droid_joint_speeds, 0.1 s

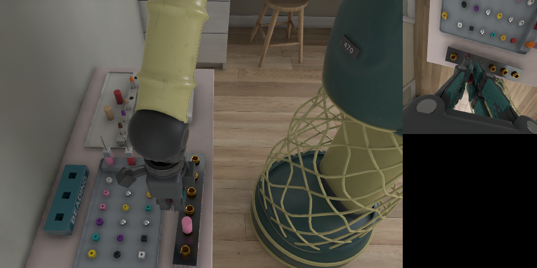R joints 132 -11 34 97 -28 -41 77, 675 153 200, -2 -1 -100, -40 -92 1, 7. Torso joints 671. Camera 716 446 796, -20 -57 -79, -94 34 0

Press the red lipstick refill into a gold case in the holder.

[-0.26, -0.33, -0.04, -0.22, -0.06, 0.21, 0.26, 1.00, 0.012]
